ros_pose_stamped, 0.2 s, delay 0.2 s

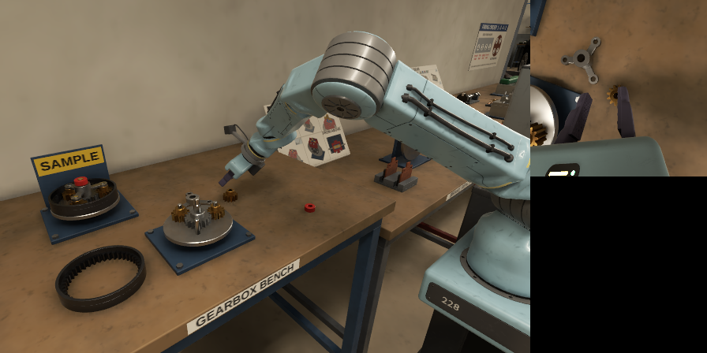R 307 -597 70, 31 -58 -75, -88 -47 0, 40. Base. Camera 741 65 431, -58 -70 -42, -77 64 1
pose: {position: {x: 0.3073, y: -0.5965, z: 0.0698}, orientation: {x: 0.801, y: -0.484, z: 0.302, w: 0.183}}
gripper: {position: 0.0399}
base: {forward: 0.0000, left: 0.0000, turn_left: 0.000}

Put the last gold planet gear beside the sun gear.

pose: {position: {x: 0.2921, y: -0.6011, z: 0.0601}, orientation: {x: 0.793, y: -0.495, z: 0.301, w: 0.189}}
base: {forward: -0.0001, left: 0.0000, turn_left: 0.000}
